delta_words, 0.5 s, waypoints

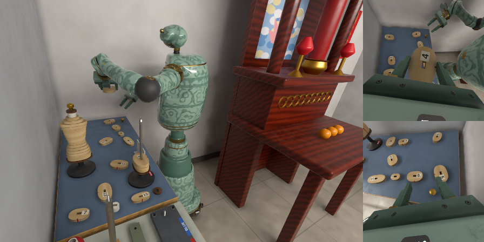R -417 539 1375, -51 65 -56, -74 0 68, 62. L -368 282 977, -16 70 70, 97 -1 23, 65. Base. Camera 1485, 3 42 91, 100 -8 0

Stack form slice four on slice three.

R right 1 up 1 near 2 tipaway 0 close 1 L right 2 near 3 tipaway 0 close 5 B451551556
